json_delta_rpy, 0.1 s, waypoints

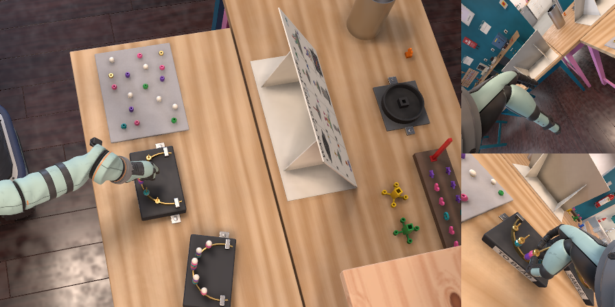R 522 -503 63, 0 0 -100, 99 -13 0, 10, tips 14 22 90, 15 53 92, 5 37 59. L 513 225 315, 0 0 -100, -100 0 0, 81, tips 13 10 103, 18 -89 104, 3 -90 105. Base. Camera 340 -1145 1874, 21 32 -92, 93 -34 9

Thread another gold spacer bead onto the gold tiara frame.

{"right": {"position": {"x": -0.1, "y": 0.0, "z": 0.2}, "rotation": {"roll": -0.1, "pitch": 0.0, "yaw": 0.0}, "grip": 0.14, "thumb": {"thumb_x": 0.0, "thumb_y": 0.5, "thumb_z": 0.1}, "index": {"index_x": -0.8, "index_y": 2.8, "index_z": -0.1}, "middle": {"middle_x": 0.0, "middle_y": 0.0, "middle_z": 1.9}}, "left": {"position": {"x": -0.1, "y": 0.2, "z": 0.0}, "rotation": {"roll": 0.0, "pitch": -0.1, "yaw": 0.0}}}
